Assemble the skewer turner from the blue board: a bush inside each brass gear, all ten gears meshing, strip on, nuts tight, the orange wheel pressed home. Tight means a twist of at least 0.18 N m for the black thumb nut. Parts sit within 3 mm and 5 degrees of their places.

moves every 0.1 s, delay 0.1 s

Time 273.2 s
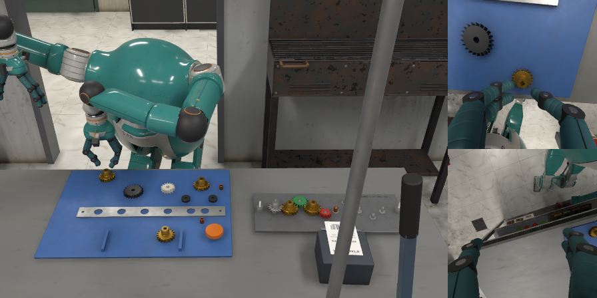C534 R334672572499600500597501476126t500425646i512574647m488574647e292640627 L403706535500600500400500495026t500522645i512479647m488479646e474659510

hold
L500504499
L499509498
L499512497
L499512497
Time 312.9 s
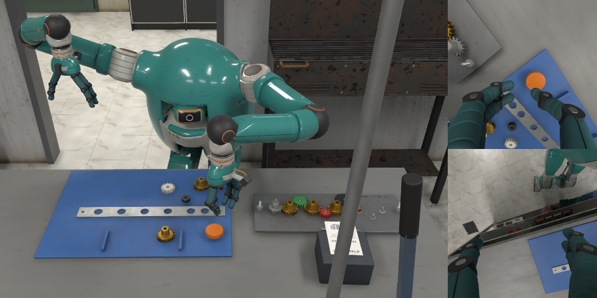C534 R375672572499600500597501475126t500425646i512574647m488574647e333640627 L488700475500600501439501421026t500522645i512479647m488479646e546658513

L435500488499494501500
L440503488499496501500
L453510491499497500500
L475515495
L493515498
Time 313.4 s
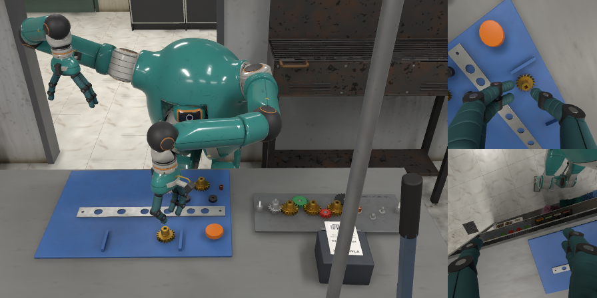C534 R375672572499600500597501475126t500425646i512574647m488574647e333640627 L458703470501600500446501416026t500522645i512479647m488479646e519658509

hold
L500502500
hold
hold
hold
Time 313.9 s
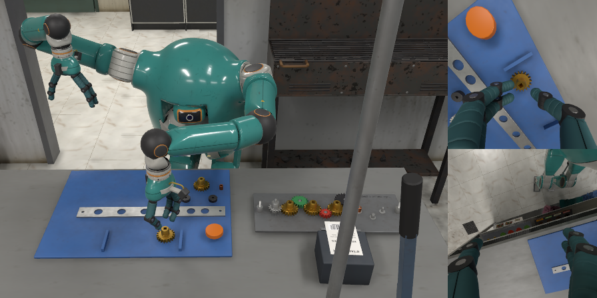C534 R375672572499600500597501475126t500425646i512574647m488574647e333640628 L457706470500600500446500416026t500522645i512479647m488479646e519659509

hold
L500505500
L500510501
L499513501
L499514501500500501500
L499513501
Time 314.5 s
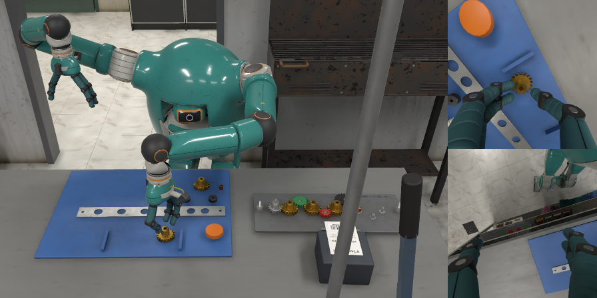C534 R375672572499600500597501475126t500425646i512574647m488574647e333640628 L457711470500600500446499416026t500522645i512479647m488479646e520662509

L500511500
L500508500
L500505500
L500502500
L500501500
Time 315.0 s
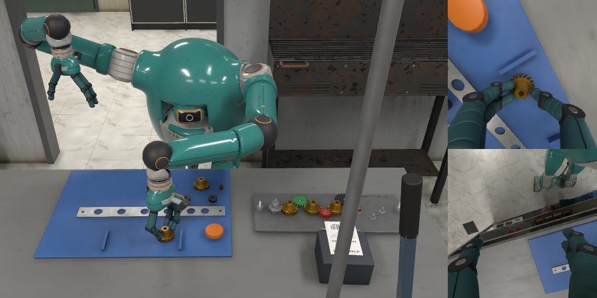C534 R375672572499600500597501475126t500425646i512574647m488574647e333640628 L457715470499600500446499416026t500522645i512479647m488479646e521664509

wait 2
Lt500496500i500504500m500504500
Li500505500
Lt500496500i500505500m500504500
Lt500496500i500505500m500505500
Lt500496500i500502500
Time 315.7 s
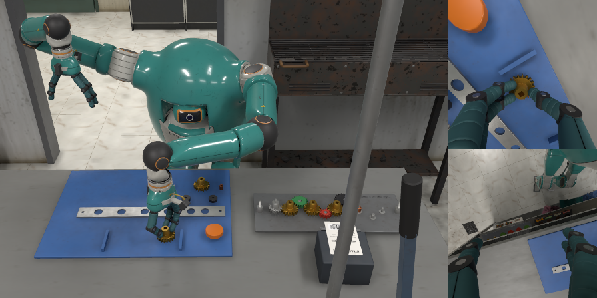C534 R375672572499600500597501475126t500425646i512574647m488574647e333640628 L457715470499600500446499416017t500518645i512483647m488483646e521664509

Lt500498500i500500499m500505500
Lt500497499i500504499m500501500
Lt500492497i500509497m500505498
Lt500489496i500511497m500506497
Lt500490496
Lt500489496i500510497m500506498
hold
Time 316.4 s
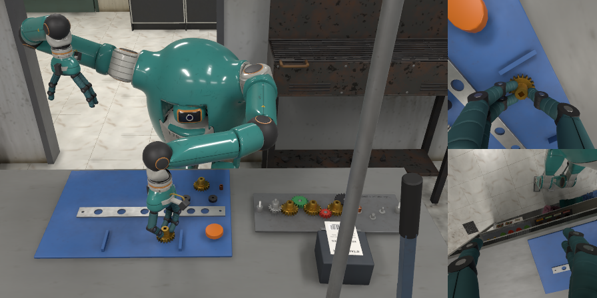C534 R375672572499600500597501475126t500425646i512574647m488574647e333640628 L457715470499600500446499416012t500516645i512485647m488487646e521664509

hold
L500491500
L502480500
L510464501t500489495i500512495m500507497
L521457504500501500500t500490496i500511496m500506498
L541468508t500488495i500512495m500508497
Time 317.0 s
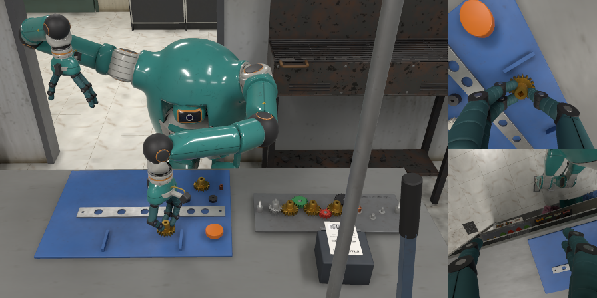C534 R375672572499600500597501475126t500425646i512574647m488574647e333640628 L460704470499600499446499416012t500515645i512485647m488487646e524658509

L559487511501501500500t500487494i500513495m500509497
L569498511501502499500t500485493i500515494m500510496
L570500512
L570501513501502500500
L569500513501502500500
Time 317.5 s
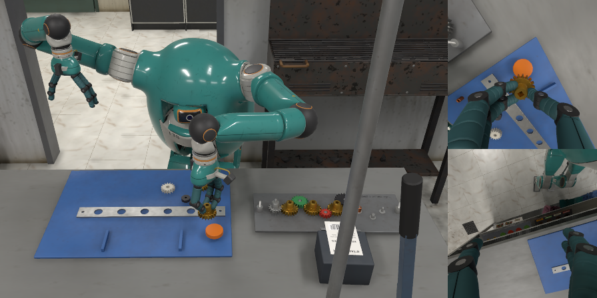C534 R375672572499600500597501475126t500425646i512574647m488574647e333640628 L492698476500600499444499417011t500515645i512485647m488488646e558657517

L567500512501502500500
L568500512
L568501512501502499500
L569500512
L568500511501502500500
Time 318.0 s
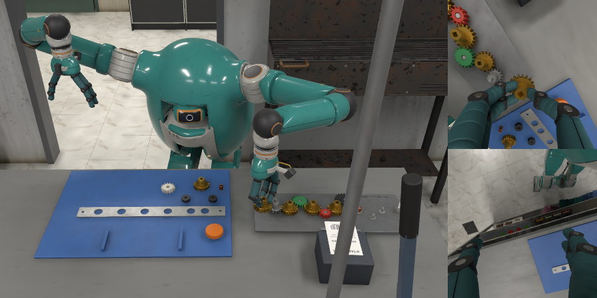C534 R375672572499600500597501475126t500425646i512574647m488574647e333640628 L529699482500600500440499420011t500515645i512485647m488487646e583653538

L568500511
L567500511500502500500
L569500512500502499500
L569499512500502499500
L567501511
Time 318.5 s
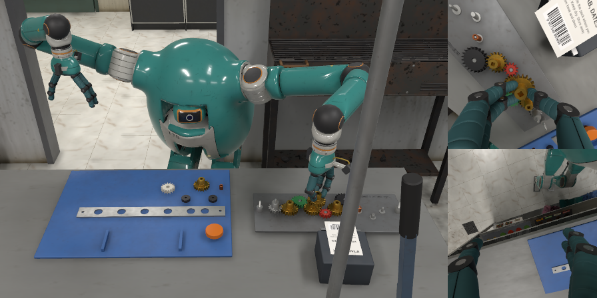C534 R375672572499600500597501475126t500425646i512574647m488574647e333640628 L566699489499600500438500422011t500515645i512485647m488487646e595643561

L563506510500501500500e505491524
L553513509
L532517506
L511518503
L500512500
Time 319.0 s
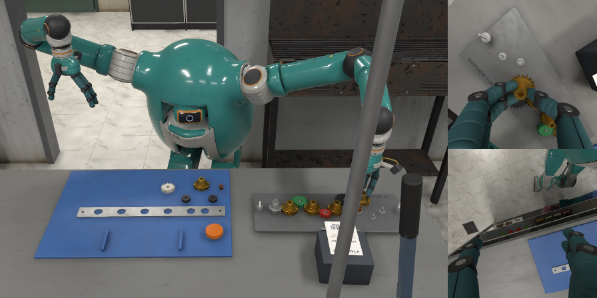C534 R375672572499600500597501475126t500425646i512574647m488574647e333640627 L593705493499600500437499423011t500515645i512485647m488487646e596640568

hold
hold
hold
hold
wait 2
L501500500500501502500
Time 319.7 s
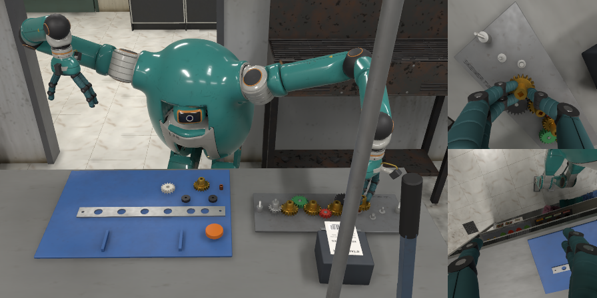C534 R375672572499600500597501475126t500425646i512574647m488574647e333640627 L592707493500600500437499423011t500515645i512485647m488487646e596640568

L502502501501501507500
L503504501501501507500
L502504500501501504500
L499503500
L497502501
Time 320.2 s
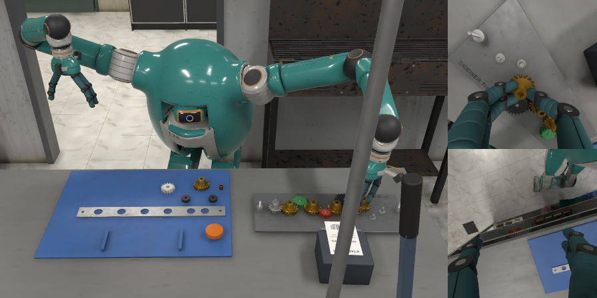C534 R375672572499600500597501475126t500425646i512574647m488574647e333640627 L593709493491600501435495424011t500515645i512485647m488488646e596641567

L497502501500500497500
L497502500499500492500
L497503499499500490500
L498503500500500493500
L499504501500500497500
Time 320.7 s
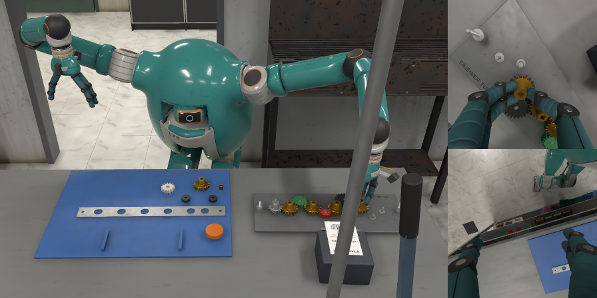C534 R375672572499600500597501475126t500425646i512574647m488574647e333640627 L592710493503600501435502424011t500515645i512485647m488488646e596641567

L500504500500500499500
L500504500
L500505500
L500505501
L500505501
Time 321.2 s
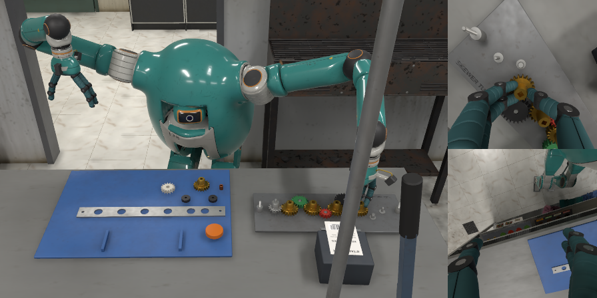C534 R375672572499600500597501475126t500425646i512574647m488574647e333640627 L592712493504600500435503424011t500515645i512485647m488488646e596641567

hold
hold
L500500500500500500500
hold
hold
hold
L500499500t500486494m500508497
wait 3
L500500500t500488495i500513495m500507497
Lt500495498i500506498m500503499
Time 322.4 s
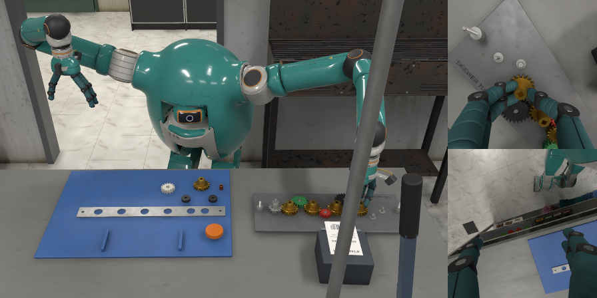C534 R375672572499600500597501475126t500425646i512574647m488574647e333640627 L592712493504600500435502424013t500516645i512484647m488487646e596641567

Lt500501500i500499500m500499500
Lt500502500i500498500m500498500
Lt500503500i500497500m500497500
Lt500504500i500496500m500496500
Lt500511500i500489499m500487500
Lt500514500i500487499m500484500
Li500489500
Lt500506500
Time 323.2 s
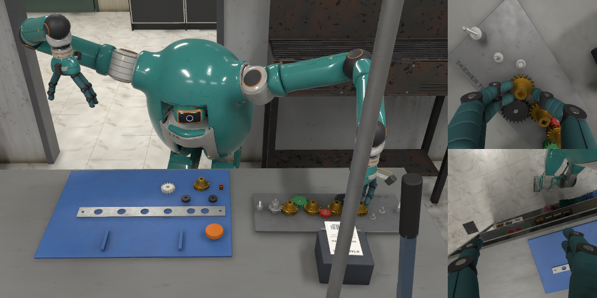C534 R375672572499600500597501475126t500425646i512574647m488574647e333640627 L592712493504600500435502424038t500528645i512472646m488473646e596641567

hold
Lm500499501
hold
L500495500
L499488500501500500500
L488477502501502500500
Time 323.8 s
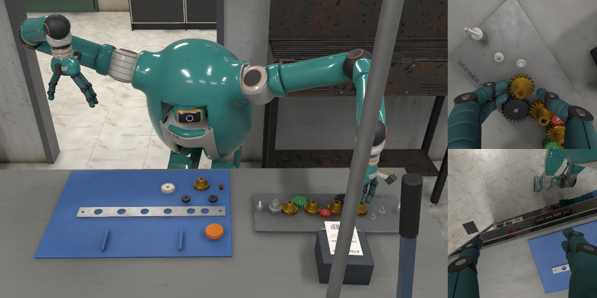C534 R375672572499600500597501475126t500425646i512574647m488574647e333640627 L591710493504600501435503424046t500532645i512469647m488468647e596641567

L473470506500504500500
L455476510500506500500
L440490512500508501500
L433498513500511501500
L433500514501512501500
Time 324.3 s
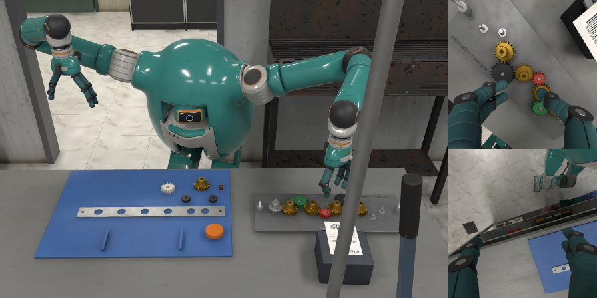C534 R375672572499600500597501475126t500425646i512574647m488574647e333640627 L566701498503600500426502433046t500532645i512469647m488468647e596640567

L433500514501512501500
L433500514501512501500
L433500514500512501500
L433501514500512501500e481518456
L433500513501512502500e473519451
